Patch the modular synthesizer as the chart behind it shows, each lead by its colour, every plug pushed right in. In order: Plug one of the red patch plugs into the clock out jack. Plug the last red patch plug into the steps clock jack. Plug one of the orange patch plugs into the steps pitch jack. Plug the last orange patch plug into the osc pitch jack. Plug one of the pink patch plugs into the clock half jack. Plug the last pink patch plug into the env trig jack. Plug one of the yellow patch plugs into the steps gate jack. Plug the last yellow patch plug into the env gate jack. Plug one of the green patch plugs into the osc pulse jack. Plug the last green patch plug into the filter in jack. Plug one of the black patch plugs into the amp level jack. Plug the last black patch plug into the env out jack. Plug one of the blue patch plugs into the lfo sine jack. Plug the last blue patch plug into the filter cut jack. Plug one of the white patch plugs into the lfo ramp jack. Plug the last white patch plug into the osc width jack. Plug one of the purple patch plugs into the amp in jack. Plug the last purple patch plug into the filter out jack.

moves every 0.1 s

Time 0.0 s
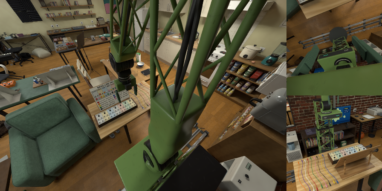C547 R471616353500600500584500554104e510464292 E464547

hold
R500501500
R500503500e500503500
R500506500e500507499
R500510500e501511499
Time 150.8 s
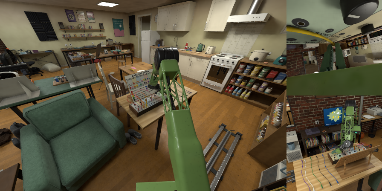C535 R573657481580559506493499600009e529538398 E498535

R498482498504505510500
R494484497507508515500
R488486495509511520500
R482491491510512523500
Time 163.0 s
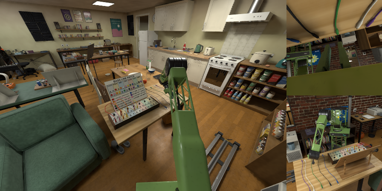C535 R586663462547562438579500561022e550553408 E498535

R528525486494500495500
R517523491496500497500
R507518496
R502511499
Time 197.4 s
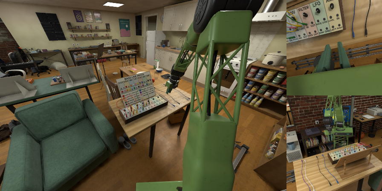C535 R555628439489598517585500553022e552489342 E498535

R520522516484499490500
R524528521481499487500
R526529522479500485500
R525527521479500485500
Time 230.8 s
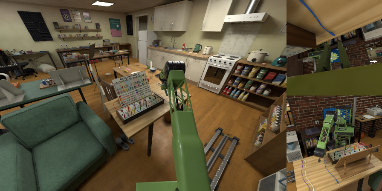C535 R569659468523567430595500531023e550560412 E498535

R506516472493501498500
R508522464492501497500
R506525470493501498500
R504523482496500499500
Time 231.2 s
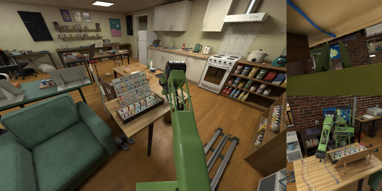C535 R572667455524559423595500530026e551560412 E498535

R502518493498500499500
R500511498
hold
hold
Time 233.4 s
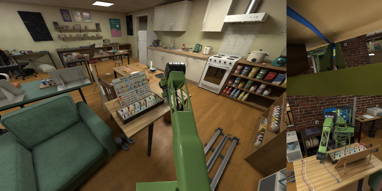C535 R572671454525558422595500531009e551563413 E498535

R496474507502499501500
R489466517506498502500
R481462529511496504500
R475459538515494505500
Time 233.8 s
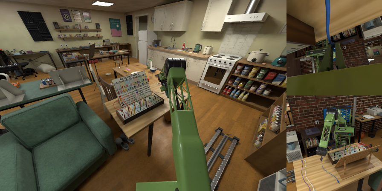C535 R567656463526568431594500535009e548554409 E498535

R471458543516494506500
R468458547517494506500
R468457548519493506500
R467456550520492506500
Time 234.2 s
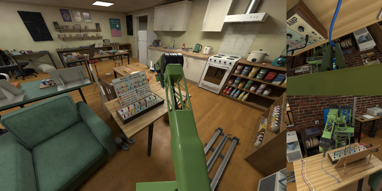C535 R553637484525585454590497544009e540546404 E498535

R468456550520492505500
R468457551520492504500
R468455550520492504500
R468454550521492504500
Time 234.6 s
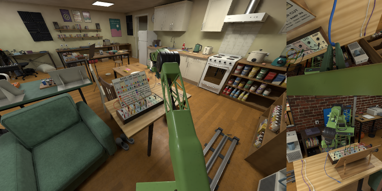C535 R539617506523596484584489553009e533543402 E498535

R469455550521491503500
R474456545520492502500
R479459540518493502500
R488460533516494502500
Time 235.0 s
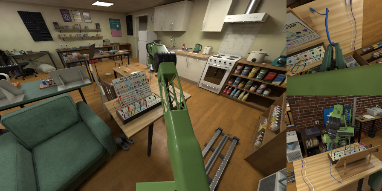C535 R529598524520597513579476557009e528543401 E498535

R495463526514494501500
R503465518512495500500
R510467512509496500500
R519471505506497500500
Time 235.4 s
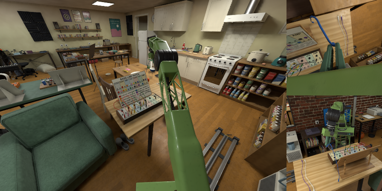C535 R531583531519594529575467558009e529540399 E498535

R526474497505498500500
R533475489503499500500
R540479482500499499500
R548484476497501499500
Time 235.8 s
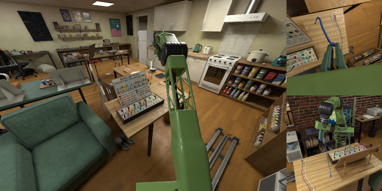C535 R547573525519593532573465559009e537530392 E498535

R554486469495502499500
R560489464493502499500
R561491463492502498500
R559491464493502498500
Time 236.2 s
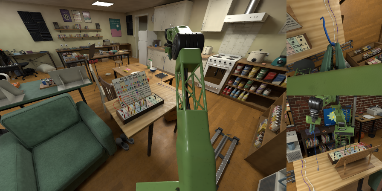C535 R572568510521595522574469559009e549519382 E498535

R555493466493502498500
R550494469494502499500
R545496473495502499500
R541496475495502499500
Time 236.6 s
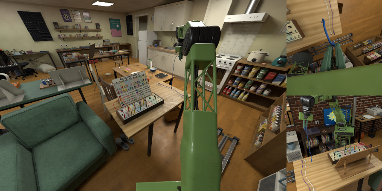C535 R591566498523596515576473560009e559513375 E498535

R536497478495501499500
R530498482496501499500
R525498484497501499500
R520499487498501499500
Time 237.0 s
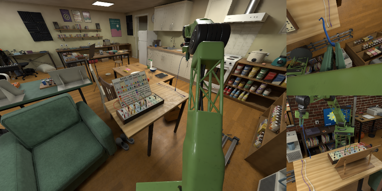C535 R606565489524597508576476560009e566511371 E498535

R516500491498501499500
R511500494
R507501497499500500500
R503500498
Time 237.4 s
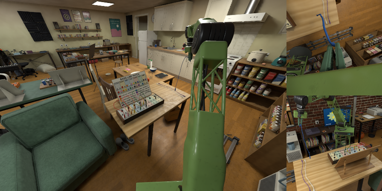C535 R610565486525597506576476560009e568510370 E498535

hold
hold
hold
hold
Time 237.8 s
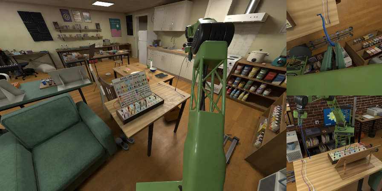C535 R611565486525597506576476560009e568510370 E498535

hold
hold
hold
hold
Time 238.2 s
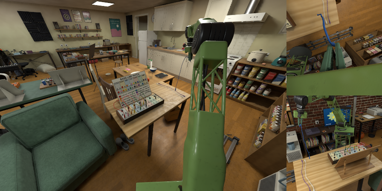C535 R611565486525597506576476560009e568510370 E498535

hold
hold
hold
R499507499
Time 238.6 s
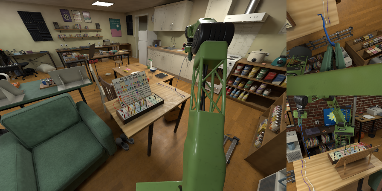C535 R610566486525597506576476560009e568510370 E498535

R497516498
R493529496
R489540493501500501500
R481546488503500504500
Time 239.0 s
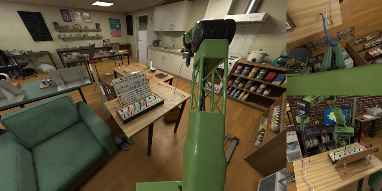C535 R607580484524597507577476560009e567508368 E498535

R472546483504499506500
R463543479505499508500
R457541478506499510500
R454538475507499511500
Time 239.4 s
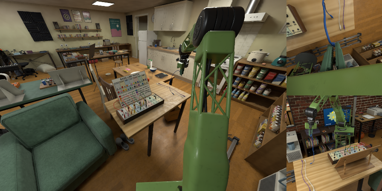C535 R593597476514598514578480559009e562501359 E498535

R451536475508499512500
R449535475508499513500
R449535476508499513500
R449535477508499513500
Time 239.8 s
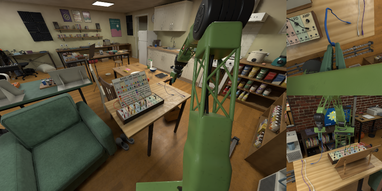C535 R571613466497596527581487558009e557494350 E498535

R451533479508499513500
R458528483508499512500
R464524486506499510500
R469521487505499508500
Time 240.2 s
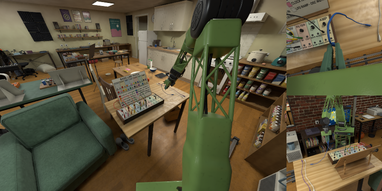C535 R550627457480590538582494557009e553492348 E498535

R474519488505499507500
R478518488505499507500
R480519487504499506500
R482520486503499505500
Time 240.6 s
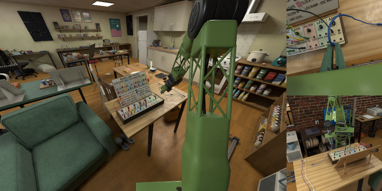C535 R542635452472586543581497558009e551493349 E498535

R484521484503499505500
R489526482503500505500
R494530482502500503500
R495531491501499502500
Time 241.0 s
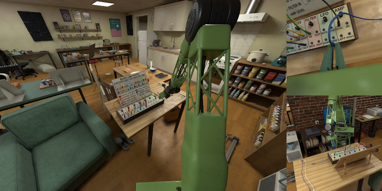C535 R537646445467582546581500558009e551496354 E498535

R493530502
R489522513500500500500
R486510518
R488503515
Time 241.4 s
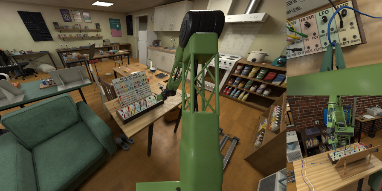C535 R532655450466582546581500559009e550502363 E498535

R492501511
hold
R499500502
hold
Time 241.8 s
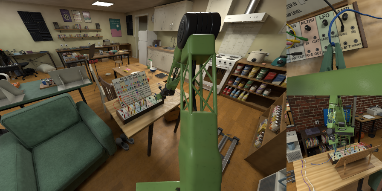C535 R530656452466582546581500559009e548503364 E498535

hold
hold
hold
hold
R501501500
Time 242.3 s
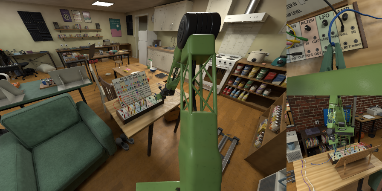C535 R530656452466582546581500559009e548503365 E498535

R501503500
R501505500
R500505500
R500505500
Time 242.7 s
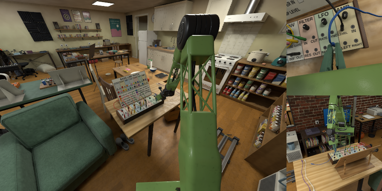C535 R530658452466582546581500559009e548505366 E498535

R500505500
R500505500
R500506500
R500508500
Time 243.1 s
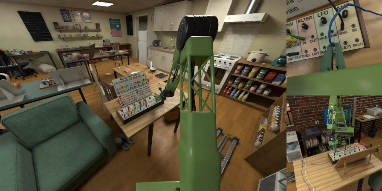C535 R530659452466582547581500559009e548505367 E498535

R500508500
R500508500
R500509500
R500507500
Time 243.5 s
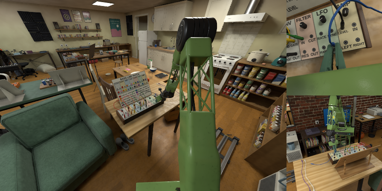C535 R530661452466581547581500559009e549507369 E498535

R500502500
hold
hold
R500501500500500500510
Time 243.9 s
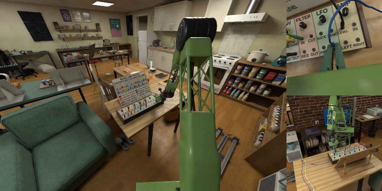C535 R530661452466582547581500559009e549507369 E498535

R501501500500500500509
hold
R500500500
R500498499
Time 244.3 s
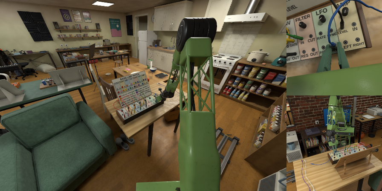C535 R530661452466582547581500559018e549507369 E498535

R502494496500500499500
R506486492
R511476487500500499500
R514473487499498497500
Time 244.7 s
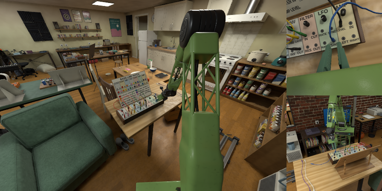C535 R534653447467582547581499559018e550502362 E498535

R514478492497497495500
R514485499496496493500
R513490504497495492500
R511493506497495492500
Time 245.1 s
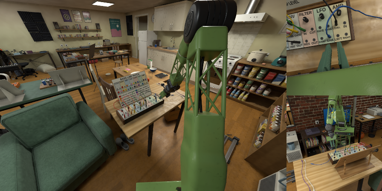C535 R539647447472587541577494564018e551497356 E498535

R510497508496496492500
R509498509496496492500
R508500510496495492500
R509500511496494492500
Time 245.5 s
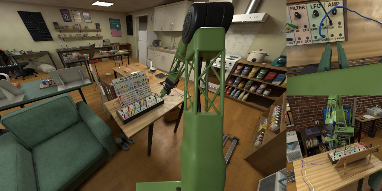C535 R543646451480592534571490569018e550498357 E498535

R510500512496494491500
R510500512496494490500
R511500514495494489500
R513500516495494488500
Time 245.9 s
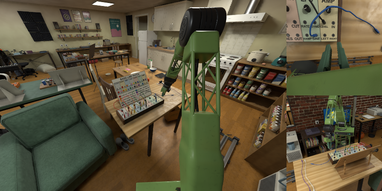C535 R548646457493596525561484577018e549501361 E498535

R515500518494492486500
R517499521493490484500
R520499525492489482500
R523498529491488479500
